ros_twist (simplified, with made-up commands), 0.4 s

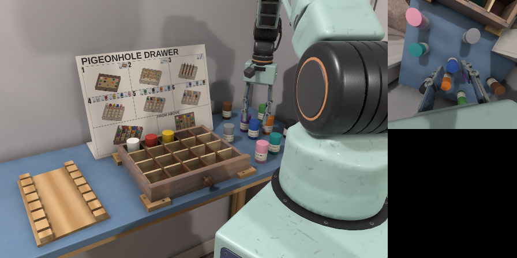R 395 -472 82, 0 1 -100, 95 32 0, 52. Camera -44 377 489, 57 -69 -44, -76 -65 2

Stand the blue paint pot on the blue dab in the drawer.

twist: {linear: {x: 0.002, y: -0.001, z: -0.026}, angular: {x: -0.02, y: 0.00, z: 0.00}}
gripper: {position: 0.041}
